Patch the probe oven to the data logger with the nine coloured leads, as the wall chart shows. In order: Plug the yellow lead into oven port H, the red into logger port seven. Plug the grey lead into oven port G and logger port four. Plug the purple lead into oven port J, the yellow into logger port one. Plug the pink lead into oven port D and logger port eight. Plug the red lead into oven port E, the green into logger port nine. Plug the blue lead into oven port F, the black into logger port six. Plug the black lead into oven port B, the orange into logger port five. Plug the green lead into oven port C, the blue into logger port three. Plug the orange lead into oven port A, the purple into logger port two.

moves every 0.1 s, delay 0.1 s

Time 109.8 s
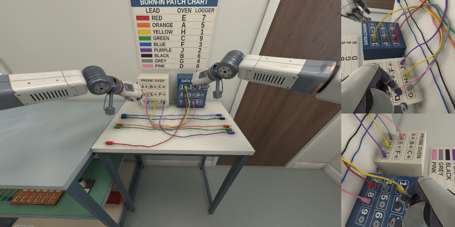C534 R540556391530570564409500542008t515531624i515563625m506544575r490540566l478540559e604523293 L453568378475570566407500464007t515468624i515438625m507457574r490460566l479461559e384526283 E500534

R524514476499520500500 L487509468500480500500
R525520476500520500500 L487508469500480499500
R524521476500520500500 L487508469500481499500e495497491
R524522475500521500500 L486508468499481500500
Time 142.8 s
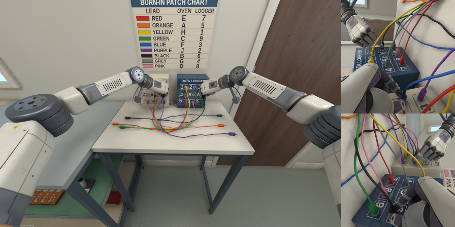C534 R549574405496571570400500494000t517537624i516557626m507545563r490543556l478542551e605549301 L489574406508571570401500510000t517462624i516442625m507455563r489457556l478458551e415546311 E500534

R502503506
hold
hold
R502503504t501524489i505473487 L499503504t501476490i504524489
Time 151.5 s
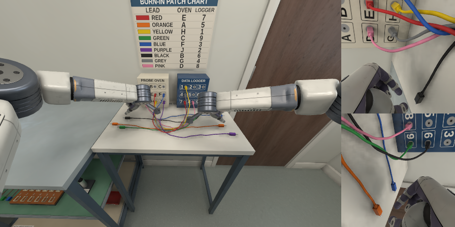C534 R565587364571571500500500600006t515532624i515562625m507544574r490540566l478540559e598526298 L440587382429571502497500400007t515469624i516438625m507456574r490460566l479461559e415524304 E500534

R500500500
R501504501 L499504500
R502511502499501500500 L497511499499501500500e493512503
R503518503499502500500 L497518498e491518504
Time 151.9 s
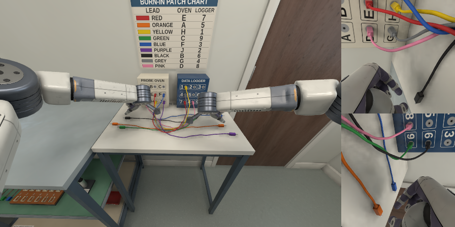C534 R565588364571571500500500600006t515532624i515562625m507544574r490540566l478540559e598526299 L440588382429571503497500400007t515469624i516438625m507456574r490460566l479461559e415524304 E500534

R501521502 L498521500
R500519501e497506504 L500520501
R500515500 L501515500
R500509500 L500509499
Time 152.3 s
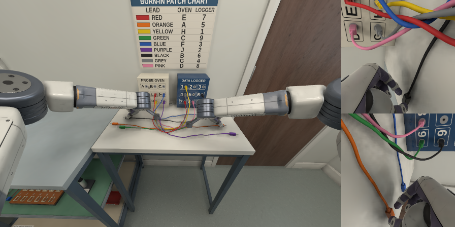C534 R566595365571571498502501600006t515532624i515562625m507544574r490540566l478540559e597530300 L440596381429571502496499400007t515469624i516438625m507456574r490460566l479461559e413530305 E500534

hold
hold
hold
Rt500505500i500495500 Lt500495500i500503501
hold
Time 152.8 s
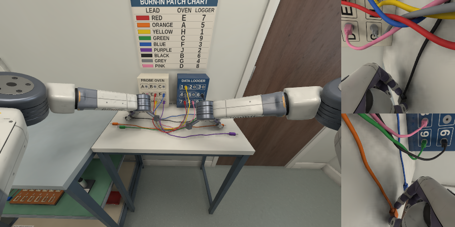C534 R566597365571571499502500600006t515532624i515562626m507544574r490540566l478540559e597530301 L439597381429571503496500400007t515469624i516438625m507456574r490460566l479461559e413531306 E500534

Rt500505500i501494500 Lt500495500i500504500
Rt500505500i501492499 Lt500495500i501507500
Rt501503499i501493498 Lt500497499i501505499
Rt501510496i502487495m500500497r500500498l501500498 Lt501491497i502511496m500500498r500499498l500500499
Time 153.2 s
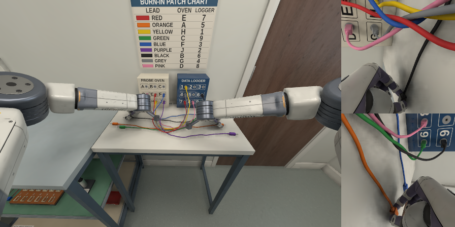C534 R565597365571571499502500600001t515536625i515560627m507544574r490540566l478540559e597530301 L440597381429571503496500400001t515464625i515440627m507456574r490460566l479461559e413531306 E500534

Rt502516494i503482493r500500497 Lt502484494i503517493m500500497r500500497l500500497
Rt502517494i503482493m500500497r500500497l501500497 Lt501488495i502513495m500500497r500500497
R501500499t502517494i503482493m500500497r500500497 L500500500t501493497i501508497m500500497r500500497l501500497
R501493499m500500497r500500497l500500498 L500494500t501493498m500500497r500500497
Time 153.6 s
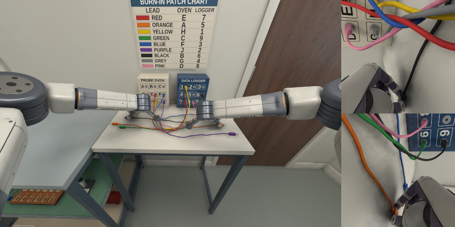C534 R565597365571571499502500600000t515537624i516558626m507544571r490540563l479540557e597530301 L439597381429571503496500400000t515464624i516442626m507456571r490460563l479461557e413531306 E500534

R501484500500499500500m500500497r500500497l500500498 L500486500500501500500m500500497r500500497l501499498
R500473500500492500500t501511496i502487495m500500497r500500497l500501498 L500478499500508500500m500500497r500500497l500500498
R499467499500484500500t501507498i502491497m500500497r500501497l500501498 L501473498500516500500
R496463500500480500500m500500497l500501498e521483477 L502470497501520500500i501507498m500500497r500499498l500499498e476483481
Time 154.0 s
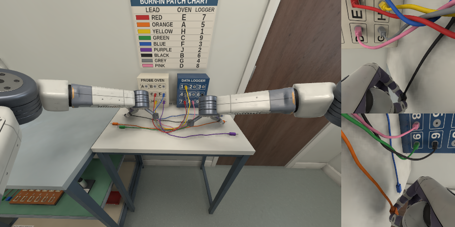C535 R566590365571571503495501600000t515536624i516558626m507544567r490540559l479540554e599528299 L439591381430571507489499401000t515465624i516442625m507456567r490460559l479460554e411529304 E500534

R494462504500479500500m500500497l500501498e519484478 L504469498501521500500
R490464509500479500500t501509497r500501499e514488482 L508471499500521500500
R487467513500479500500i501491497m500501498e511493486 L512472500500521500500m500499498r499499499l500499499
R485468516500479500500t501511496i501489496r499501499l500500499e508494489 L517474501500521500500
